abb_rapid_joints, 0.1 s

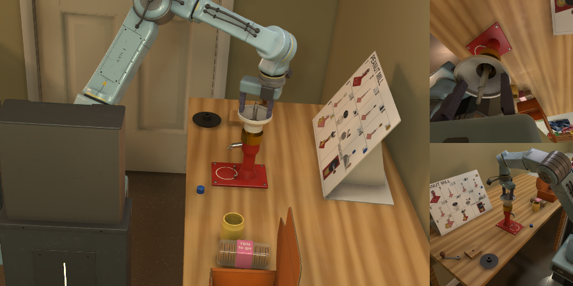R joints 37 34 -70 94 6 90 61, 126 -475 213, 0 0 -100, -34 -94 0, 63. Torso joints 454. Camera -1380 -253 1064, 84 -5 -53, -1 -100 7
MoveAbsJ [36.7,33.9,-70.0,94.1,5.8,90.1,61.0], vmax, fine, tool0;
g_MoveTo 63.1;
Set_torso [453.9];

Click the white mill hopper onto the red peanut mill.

MoveAbsJ [36.6,34.1,-69.9,94.9,6.7,89.1,61.0], vmax, fine, tool0;
g_MoveTo 66.4;
